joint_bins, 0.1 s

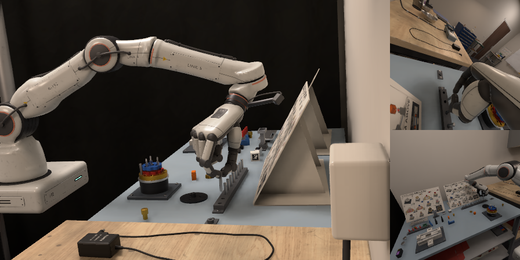R joints -7 55 54 -76 126 90, 696 -63 73, -6 -10 -99, -56 -82 12, 0, tips 24 55 155, 26 78 157, 9 62 93, -14 58 83, -31 58 75. Torso joints 506. Base. Camera 948 -1182 424, -26 95 -19, 96 25 -9

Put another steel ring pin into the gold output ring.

124 111 150 133 110 131 0 128 128 128 128 128 128 128 129 127 128 129 127 128 128 128 128 128 128 128
